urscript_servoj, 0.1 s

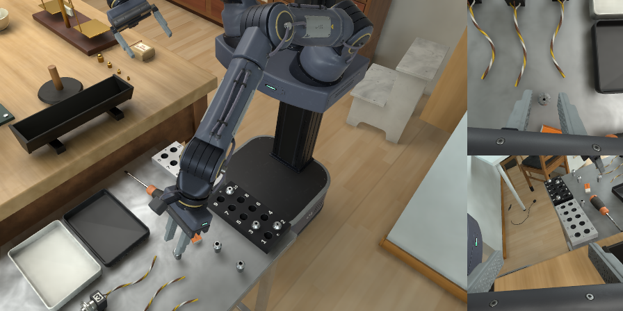R joints 6 24 -16 103 42 74 66, 435 -181 263, 4 83 -56, 96 -19 -22, 110. L joints -12 75 -46 49 39 44 149, 735 236 71, 38 -5 -93, -13 -99 0, 32. Torso joints 539. Camera 967 594 787, -52 -45 -73, -67 74 3
servoj([0.1126, 0.4106, -0.2850, 1.7910, 0.7406, 1.2855, 1.1483]) # right
rq_move(0) # right
servoj([-0.2011, 1.3018, -0.8049, 0.8571, 0.6885, 0.7623, 2.6080]) # left
rq_move(180) # left
set_torso([0.539])

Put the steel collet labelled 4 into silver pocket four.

servoj([-0.1834, 1.3298, -0.7944, 0.8424, 0.6939, 0.7436, 2.6039]) # left
